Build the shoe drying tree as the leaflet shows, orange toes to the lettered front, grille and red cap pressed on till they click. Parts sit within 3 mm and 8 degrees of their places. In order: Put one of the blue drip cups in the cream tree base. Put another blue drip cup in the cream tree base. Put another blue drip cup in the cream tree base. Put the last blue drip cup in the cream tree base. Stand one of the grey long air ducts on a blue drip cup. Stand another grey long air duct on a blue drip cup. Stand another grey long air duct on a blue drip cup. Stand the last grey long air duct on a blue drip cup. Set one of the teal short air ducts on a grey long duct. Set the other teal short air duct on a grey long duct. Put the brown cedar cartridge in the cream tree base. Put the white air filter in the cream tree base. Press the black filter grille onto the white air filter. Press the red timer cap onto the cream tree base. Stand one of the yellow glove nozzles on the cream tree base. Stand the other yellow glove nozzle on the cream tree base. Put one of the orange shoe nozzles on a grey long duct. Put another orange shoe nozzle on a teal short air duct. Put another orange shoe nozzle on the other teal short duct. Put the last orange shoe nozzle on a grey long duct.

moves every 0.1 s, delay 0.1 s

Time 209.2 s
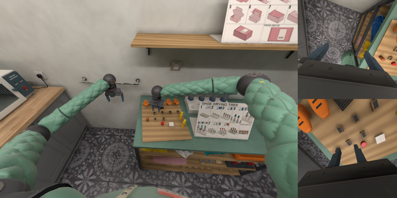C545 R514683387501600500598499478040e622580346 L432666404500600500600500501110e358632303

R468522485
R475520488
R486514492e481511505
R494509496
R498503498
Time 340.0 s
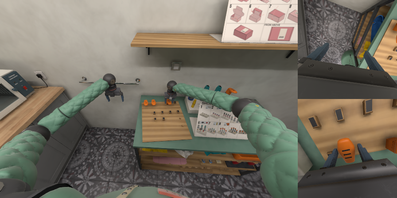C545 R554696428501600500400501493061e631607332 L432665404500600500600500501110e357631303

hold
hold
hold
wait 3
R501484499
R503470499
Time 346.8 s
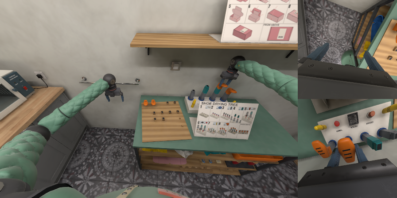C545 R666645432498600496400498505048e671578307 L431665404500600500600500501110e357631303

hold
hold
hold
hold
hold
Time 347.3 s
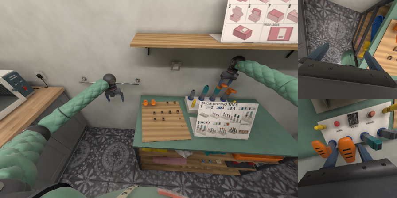C545 R666645432498600496400498505061e671578307 L431665404500600500600500501110e356631303

R498494499
R498487499
R495476498
R487465495
R475461492
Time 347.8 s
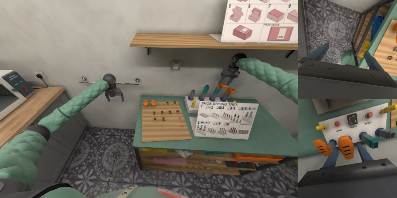C545 R664636431498600496400498505061e672575305 L431665404500600500600500501110e356631303

R461473489
R451491489
R446505491e491505511
R447512493
R448514494
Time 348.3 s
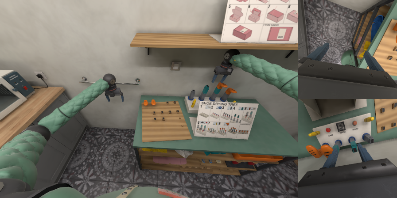C545 R640633427498600496400498505061e673574305 L432665404500600500600500501110e357631304

R446515495
R448515496
R447515497
R448515499
R448516500
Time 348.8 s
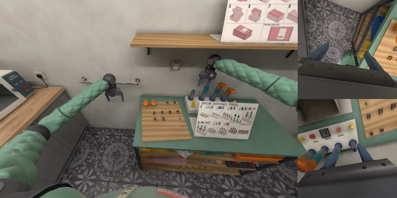C545 R612642425498600496400498505061e667579312 L432665404500600500600500501110e357631303

R447516501
R448515501e473511526
R448516501
R450515501
R450515501501498500500
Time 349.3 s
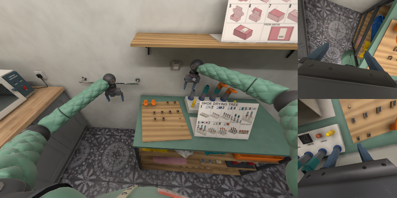C545 R585651426498600496400498505061e656585322 L432665404500600500600500501110e357631303

R450516501501496500500
R449518501502495499500
R450518501502495499500
R451517501502495499500
R451518500502495499500
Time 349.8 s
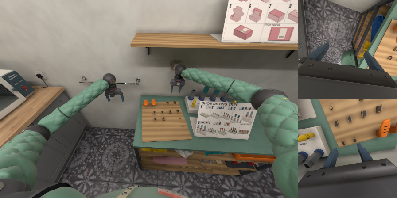C545 R558661427500600498400500496061e641591332 L432665404500600500600500501110e357631303

R451519499502496500500
R452519498
R452520498
R453521498
R453522498
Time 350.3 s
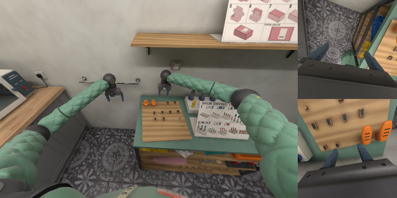C545 R531672427500600500400500493061e624599340 L432665404500600500600500501110e358631303

R458523498
R466521497
R476518497
R487512498
R495509499
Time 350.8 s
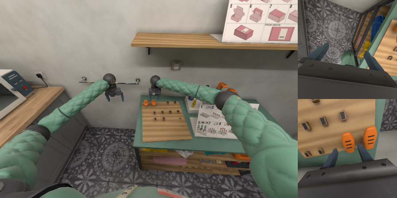C545 R515683426500600500400500493061e611605343 L432665403500600500600500501110e358631303

R500503499
hold
hold
hold
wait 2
R503499499
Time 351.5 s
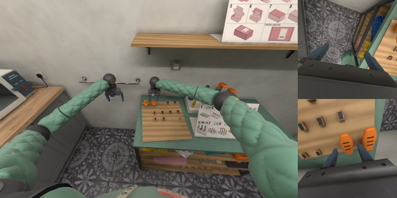C545 R515685426500600500400500493061e610605344 L432665404500600500600500501110e358631303

hold
hold
hold
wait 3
R500504497
R500511496
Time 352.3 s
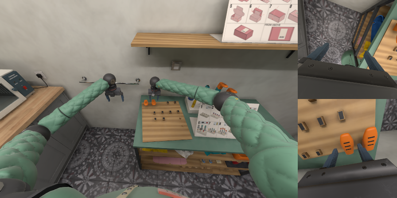C545 R515685426500600500400500493061e610606343 L432665404500600500600500501110e358631303

R500519497
R500522499
R500519499
R501510498
R502503499
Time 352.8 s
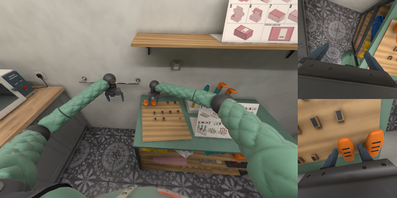C545 R515695425500600500400500493061e608610342 L432665404500600500600500501110e358631303

R502500499
hold
R501498499500501500475
hold
hold
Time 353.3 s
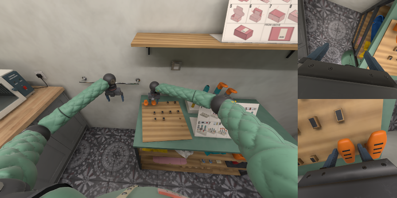C545 R515696425500600500400500493047e607611342 L432665404500600500600500501110e358631303

hold
hold
hold
R501478499501500500490e496490506
R503459499
R514456499
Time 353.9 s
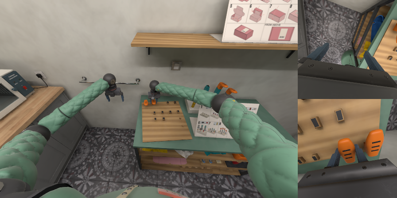C545 R516687425500600501400500494044e610606343 L432665403500600500600500501110e358631303

R528467499
R542471501499501500500
R548473502
R550475502500502500500
R551476502
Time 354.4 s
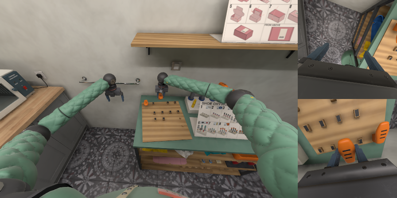C545 R536672427500600500400500495044e627598339 L432665404500600500600500501110e358631303

R550476502500501500500
R551476502500501500500
R553476502500501500500
R553477502500502500500
R553477502
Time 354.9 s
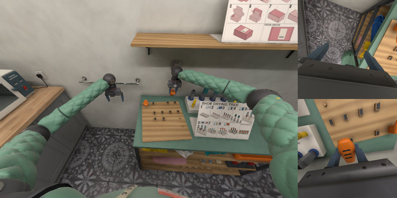C545 R563660429500600501400500498044e644590330 L432665404500600500600500501110e357631303

R553477502499501500500
R552476502500501500500
R552476502500502500500
R551476502
R552476503500501500500
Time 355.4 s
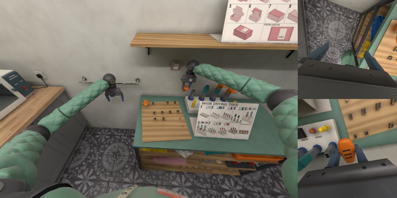C545 R591648431500600500400500500044e657583321 L432665404500600500600500501110e357631303

R550476502500501500500e510487494
R551476502500502499500
R551476502
R551478501500501500500
R552481500500501500500
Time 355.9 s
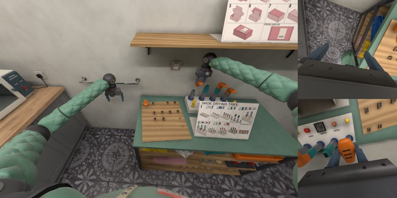C545 R618637433500600500400500502044e666576314 L432665404500600500600500501110e357631303

R550486500500502500500
R543494499
R533502498
R520508498
R507508499
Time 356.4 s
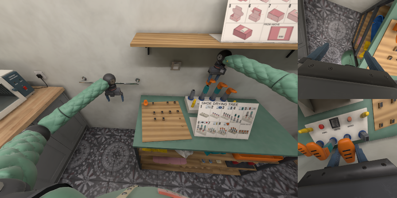C545 R639636433500600499400500504044e670575309 L431665404500600500600500501110e356631303

R501504499
R499500499
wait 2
R499498498
hold
R497498498
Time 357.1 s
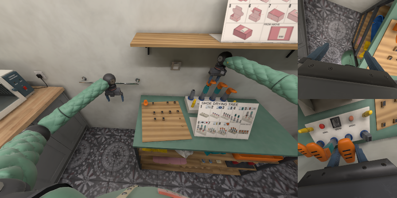C545 R639637433500600500400500504044e670576309 L432665404500600500600500501110e357631303

hold
hold
hold
R499498499
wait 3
R499500499498501501500
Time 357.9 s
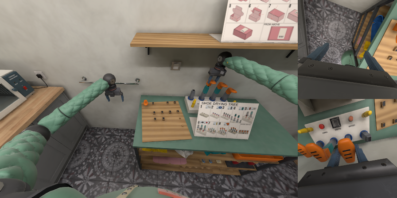C545 R639637433500600500400500504044e670576309 L432665404500600500600500501110e357631303

R499501499496501501500
R499503499497501501500
R498503499
R499504498
R499503498
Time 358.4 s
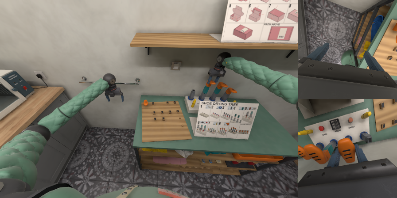C545 R639639433498600496400499505044e668577311 L432665404500600500600500501110e357631303

R499504498
R499504499
R499504499
R499503499
R499503499
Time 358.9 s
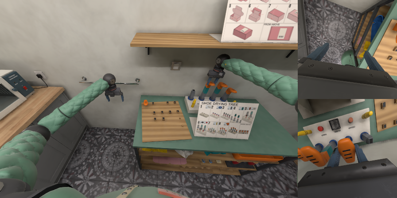C545 R639643433498600496400499505044e668578311 L432665404500600500600500501110e357631303

R499503499
R499502499
hold
R499498498
hold
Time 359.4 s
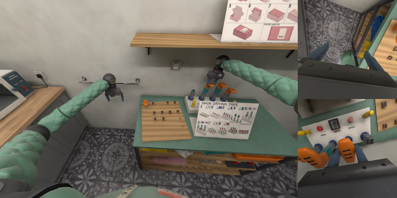C545 R639644433498600496400499505044e668579311 L432665404500600500600500501110e357631303

hold
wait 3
R499498499500500500517
hold
hold
hold
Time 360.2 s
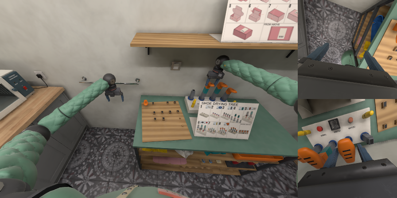C545 R639644433498600496400499505061e668579311 L432665404500600500600500501110e357631303

hold
hold
R499495499
R499487499
R496478498
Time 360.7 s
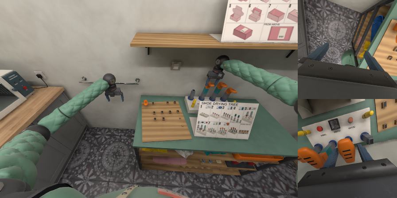C545 R638643433498600496400499505061e668578311 L432665404500600500600500501110e357631303

R486466495
R473462493
R459472491
R450489491
R445503492500499500500
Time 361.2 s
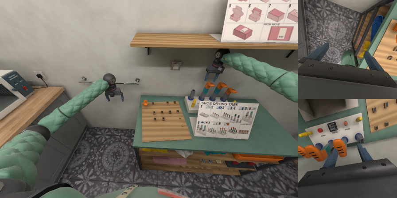C545 R626630430498600496400499505061e668574312 L431665404500600500600500501110e357631303

R446511494
R447514495500499500500
R447515496501498500500
R448515497501498500500
R446516498501498500500e472512525
